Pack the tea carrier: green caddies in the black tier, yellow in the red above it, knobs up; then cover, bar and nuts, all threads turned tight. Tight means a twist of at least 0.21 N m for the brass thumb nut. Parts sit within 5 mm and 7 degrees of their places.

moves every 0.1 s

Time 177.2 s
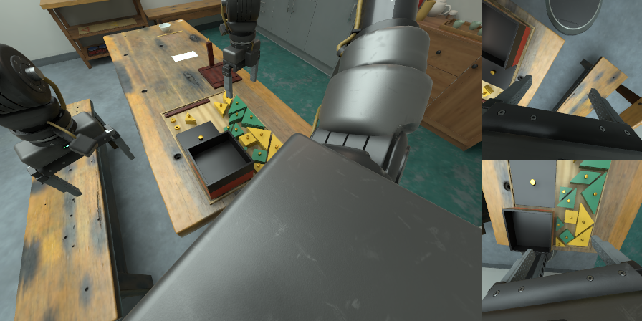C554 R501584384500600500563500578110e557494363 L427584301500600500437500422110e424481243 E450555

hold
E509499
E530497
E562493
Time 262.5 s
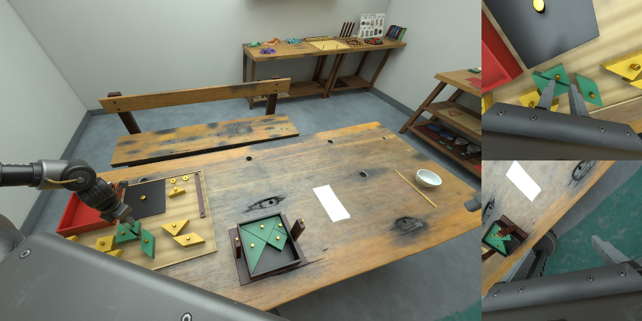C547 R639586295500600500597500474110e643496236 L388673324500600500594500465028e356559294 E516548

L493503501
hold
L500500500
hold
hold
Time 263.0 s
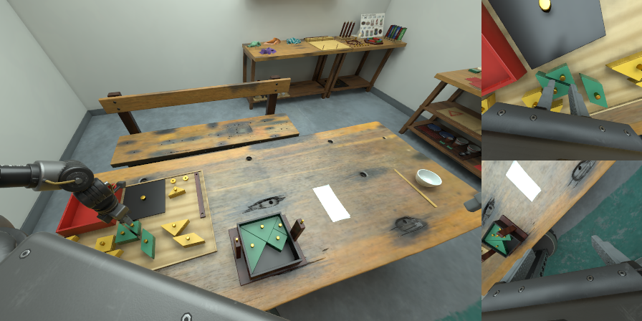C547 R639586295500600500597500474110e643496236 L386673324500600500594500465028e356559294 E516548

hold
hold
L501508500
L501516501
L501523500
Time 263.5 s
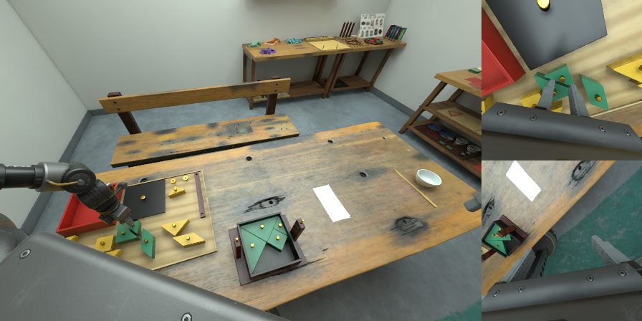C547 R639586295500600500597500474110e643496236 L386677324500600500594500465028e357560296 E516548

L501523501
L500519500
L500512500
L500506499
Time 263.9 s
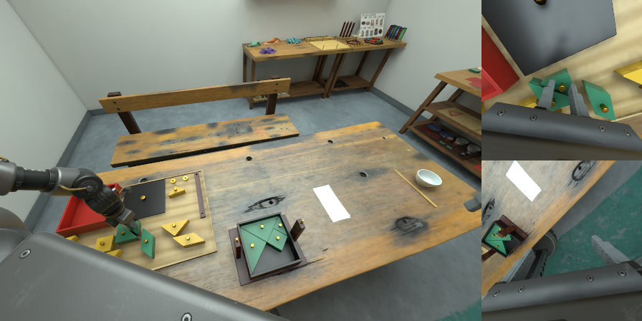C547 R639586295500600500597500474110e643496236 L386684324500600500594500465028e359564299 E516548

hold
hold
hold
L500499500500500500472
hold
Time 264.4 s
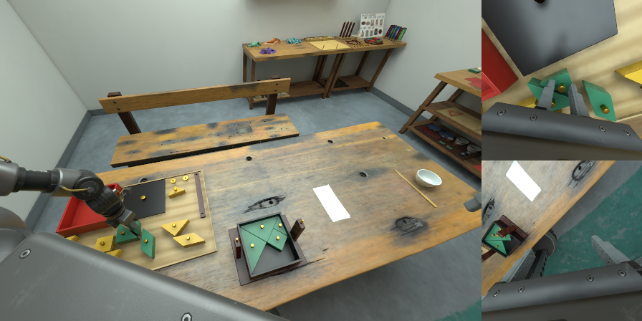C547 R639586295500600500597500474110e643496236 L386685324500600500594500465028e360564300 E516548

L500500500
hold
hold
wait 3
L500494500
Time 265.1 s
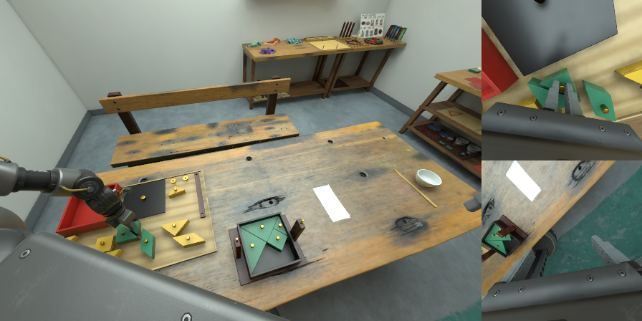C547 R639586295500600500597500474110e643496236 L386685324500600500594500465013e360564300 E516548

L500488500
L500478500
L501473500
L506473501500499500500
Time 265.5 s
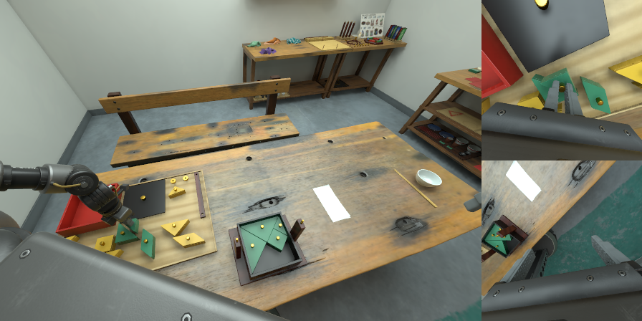C547 R639586295500600500597500474110e643496236 L386677324500600500594500465013e357561295 E516548

L513477502500498500500
L524481503500497500500
L535483505500495500500
L548484506499493500500
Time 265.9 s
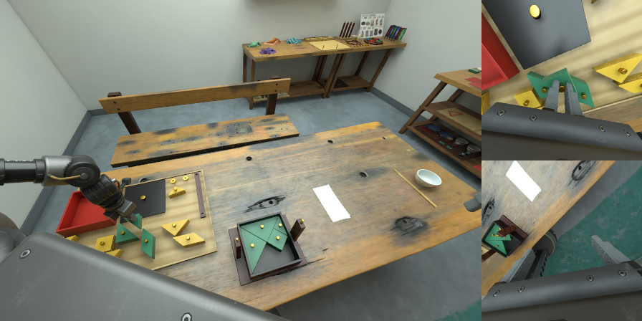C547 R639586295500600500597500474110e643496236 L395669326500600501595500470013e358559297 E516548

L558483506499492500500
L565483504499491500500
L568483502500490500500
L570483500500489500500e550502554
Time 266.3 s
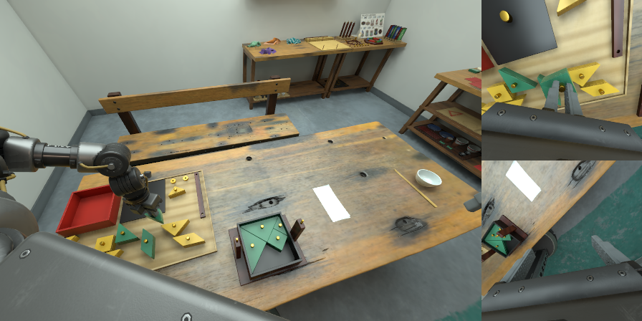C547 R639586295500600500597500474110e643496236 L420662328500600500598500482013e369561314 E516548

L571483498500489500500
L570483496500489500500
L570484493500489500500
L569484490499489500500e579488542
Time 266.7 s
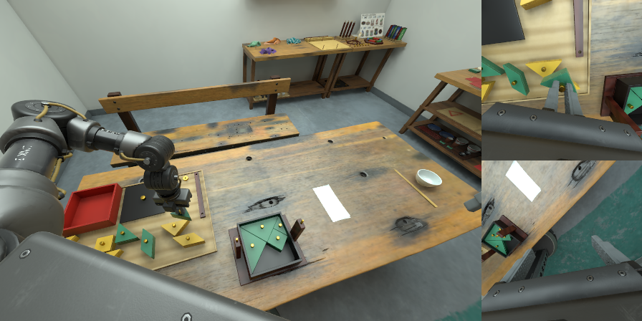C547 R639586295500600500597500474110e643495236 L448655327500600501600500497013e394561335 E516548

L569483489499489500500e584481536
L568482487500490500500e586478527
L568483484500490500500e587477518
Re499499500 L567483481500489500500e584478509
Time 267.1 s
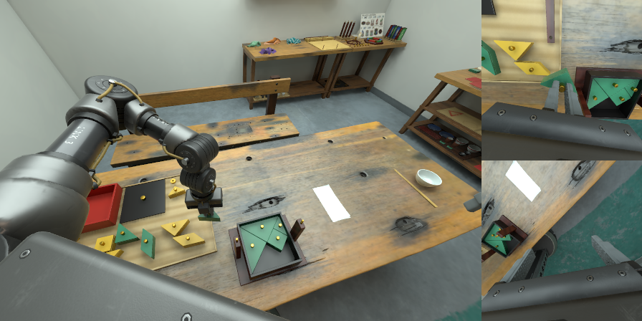C547 R639586295500600500597500474110e643496236 L476648322499600500599500511013e429553348 E516548

Re499499500 L566483480500489500500e578483501
L566484477500489499500e575488494
L565486476500490499500e576480486
L563501474500490499500e573490482
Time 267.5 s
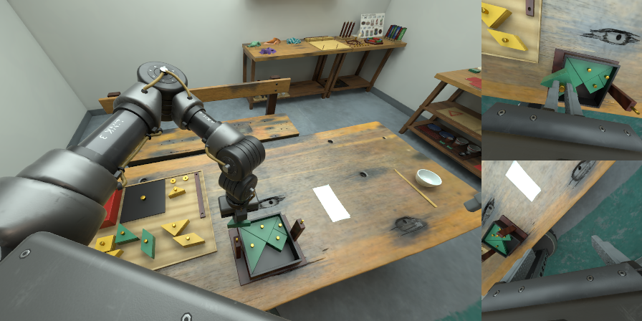C547 R639586295500600500597500474110e642495236 L500643315500600500597500524013e461546347 E516548

L559518474500491500500
L549532476499492500500
L540538480500493499500
L528540486500495499500e525540485
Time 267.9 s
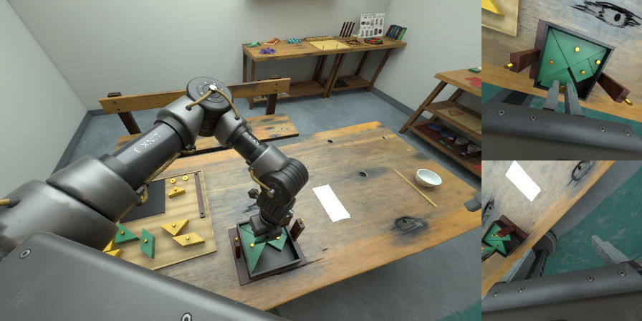C547 R639586295500600500597500474110e642495236 L524652304499600500593501537013e483554339 E516548

L518538490500497499500e516539487
L508529495
L502519499
L500509500
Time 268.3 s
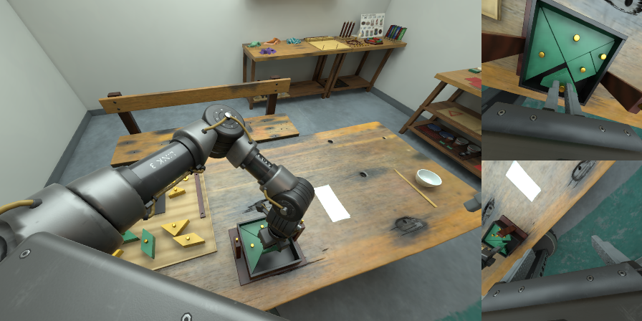C547 R639586295500600500597500474110e642495236 L530664302500600500592500540013e488566335 E516548

hold
hold
hold
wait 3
L500502499
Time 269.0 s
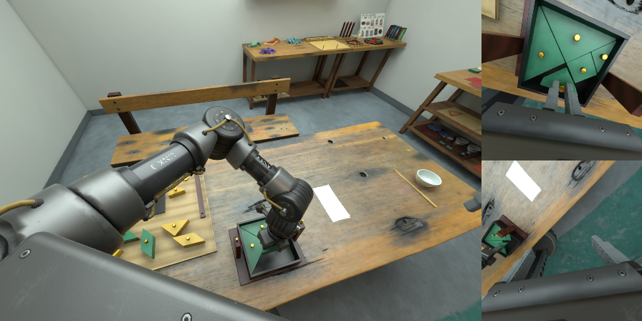C547 R639586295500600500597500474110e643495236 L530665302500600500592500540013e488567335 E516548

L500504499
L500507498
L500510499
L500514499
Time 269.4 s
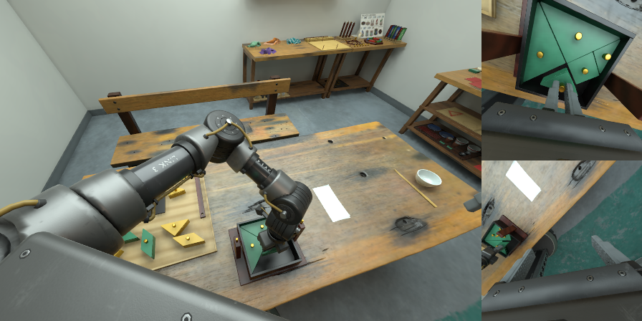C547 R639586295500600500597500474110e643495236 L530669301500600500592500539013e489569334 E516548

L500515500
L500516500
L499517500
L499516500
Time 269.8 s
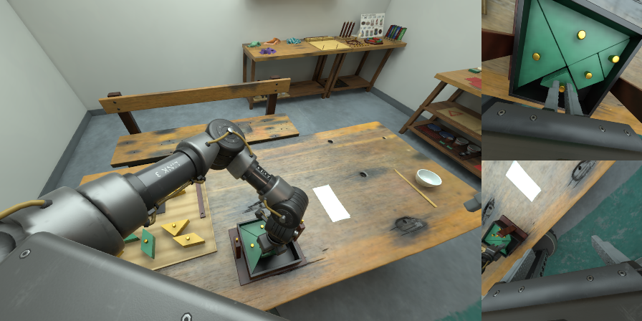C547 R639586295500600500597500474110e643495236 L530675301500600500592500539013e488574333 E516548

L499515501
L500513502
L500510502e497511498
L500507501e496511499
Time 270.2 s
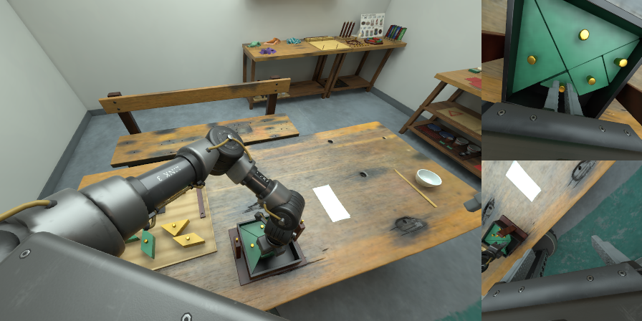C547 R639586295500600500597500474110e642495236 L530680302500600500592500540013e488579332 E516548

L499504501e496510499
L499502500e498506499
Le498505499
hold
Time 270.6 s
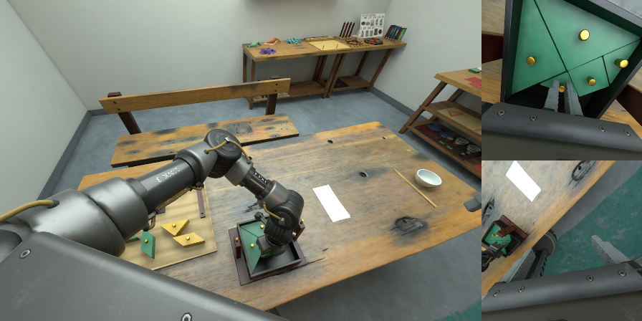C547 R639586295500600500597500474110e643495236 L530681302500600500592500540013e486581332 E516548

hold
L500500500
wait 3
L500500500500500500510
L500500500500500500508
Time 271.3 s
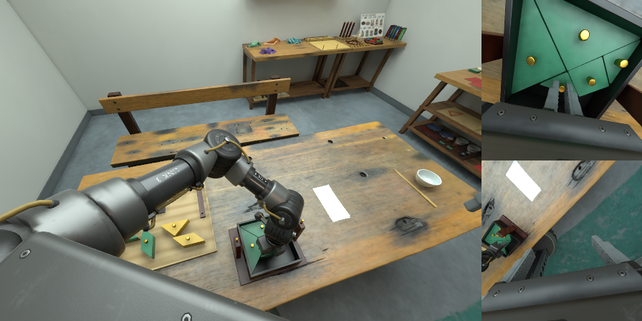C547 R639586295500600500597500474110e643495236 L530681302500600500592500540020e486581332 E516548

hold
hold
hold
L499497500
L499492500
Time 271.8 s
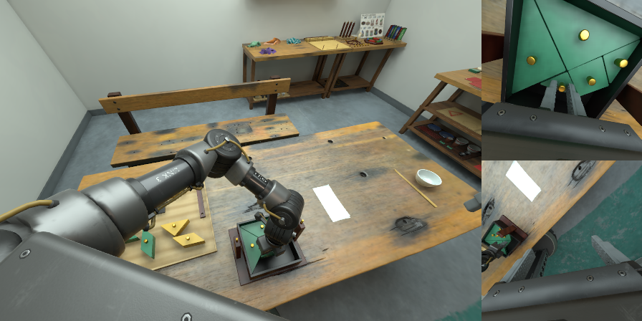C547 R639586295500600500597500474110e642495236 L530680302500600500592500540021e486581332 E516548

L499483500
L498473501500499500508
L493467503500498500500
L485464507500496500500
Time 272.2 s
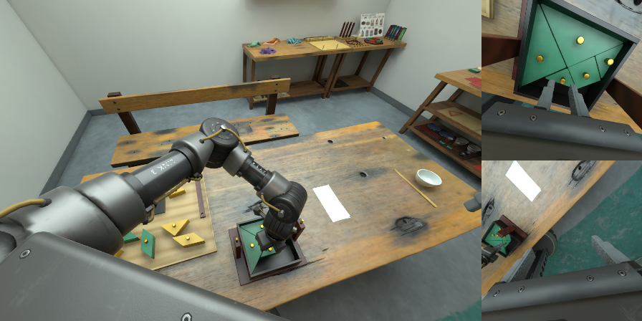C547 R639586295500600500597500474110e642495236 L528669303500600500591500541029e485575335 E516548

L476463511500494500500e481466518
L466462515500492500500e475456520
L455463518500489501500e464458521
L446464520500486501500e449466522
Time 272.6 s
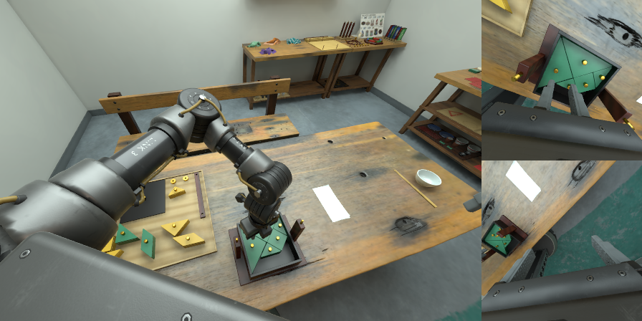C547 R639587295500600500597500474110e642496236 L513654309500600501585500553029e474560342 E516548

L439477520499485500500e439478519
L436495519499484500500e433494515
L434508517499484501500e431505510
L434513514500484501500e430509505
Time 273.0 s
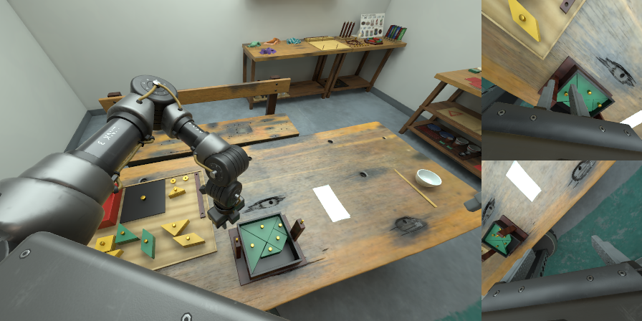C547 R639586295500600500597500474110e643495236 L487652315500600500571500570029e448555348 E516548

L434515510500484500500
L436514507500484500500e423515492
L434515504500484501500e420517485
L434514502500484501500e422512478
